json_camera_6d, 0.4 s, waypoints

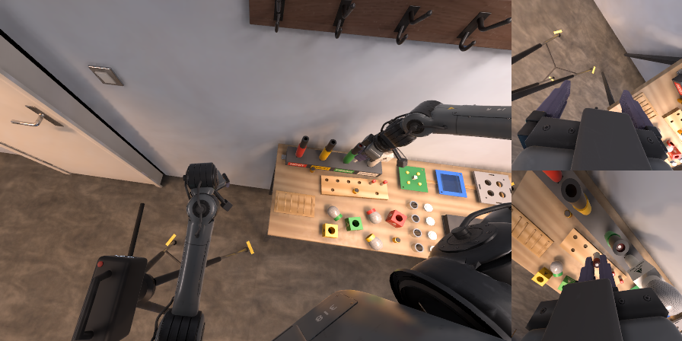R 408 -57 837, -11 27 96, 65 -71 27, 13. L -150 71 752, -6 26 96, 85 -49 19, 94. Base. Camera 967, 0 -36 -93
{"right": {"position": [0.408, -0.057, 0.837], "rotation": [-0.749, -0.655, 0.098, 0.654, -0.707, 0.270], "gripper": 0.013}, "left": {"position": [-0.150, 0.071, 0.752], "rotation": [-0.523, -0.830, 0.193, 0.850, -0.491, 0.190], "gripper": 0.094}, "base": [0.000, 0.000, 0.000]}

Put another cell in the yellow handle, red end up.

{"right": {"position": [0.343, -0.117, 0.801], "rotation": [-0.749, -0.655, 0.098, 0.653, -0.707, 0.271], "gripper": 0.010}, "left": {"position": [-0.149, 0.071, 0.752], "rotation": [-0.523, -0.830, 0.193, 0.850, -0.491, 0.190], "gripper": 0.094}, "base": [0.000, 0.000, 0.000]}
